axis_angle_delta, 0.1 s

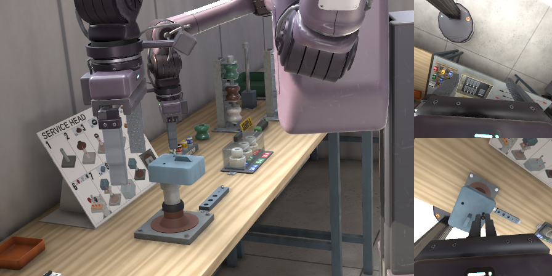R 415 -414 1050, 0 0 -100, 25 -97 0, 9. L 331 440 1307, 0 0 -100, 0 100 0, 110. Base. Camera 132 1265 1590, 11 -95 -30, -99 -9 -8

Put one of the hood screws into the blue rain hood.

right position: -0.1 0.0 -0.6; rotation: -0.69 -0.58 0.44 0.1; gripper: 0.0
left position: 0.0 0.0 0.0
base: 0.0 0.0 0.0
